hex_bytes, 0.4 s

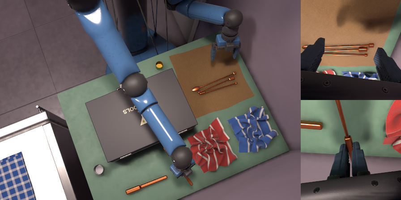R 141 1253 -29, 11 96 -26, 80 7 59, 11. L 347 1245 501, 4 94 -35, 100 0 10, 94. Base. Camera 1339, 0 97 22, 100 0 0

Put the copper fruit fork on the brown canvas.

7818616197D7862556FFE800800800800800800000800800800
